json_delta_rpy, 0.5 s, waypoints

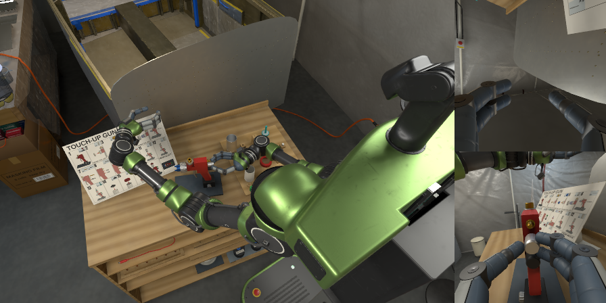R 561 136 1050, 41 91 0, 91 -41 2, 14, tips 0 -16 145, 12 15 146, -12 15 147. L 792 285 1248, 42 -90 -11, 91 42 -4, 51, tips 0 34 145, 12 -33 146, -12 -34 146. Base. Camera -84 457 2066, 52 -32 -79, -53 -85 -1

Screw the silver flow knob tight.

{"right": {"position": {"x": 0.1, "y": -0.2, "z": -1.7}, "rotation": {"roll": -17.8, "pitch": -34.5, "yaw": 5.6}, "grip": 0.16, "thumb": {"thumb_x": 0.0, "thumb_y": -2.0, "thumb_z": -0.1}, "index": {"index_x": 0.0, "index_y": 2.4, "index_z": -0.2}, "middle": {"middle_x": 0.0, "middle_y": 4.4, "middle_z": -0.1}}, "left": {"position": {"x": -0.4, "y": 0.2, "z": 0.3}, "thumb": {"thumb_x": 0.0, "thumb_y": -0.4, "thumb_z": 0.1}, "index": {"index_x": 0.0, "index_y": -0.3, "index_z": 0.0}, "middle": {"middle_x": 0.0, "middle_y": 0.4, "middle_z": 0.1}}}
